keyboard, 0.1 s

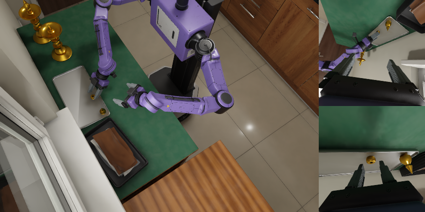R -292 1291 643, -43 77 -47, 73 0 -68, 44. L -104 1076 542, -67 58 47, -57 0 -82, 93. Base. Camera 1335, 6 91 41, 100 -7 0

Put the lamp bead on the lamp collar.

R> a2 f5 s2
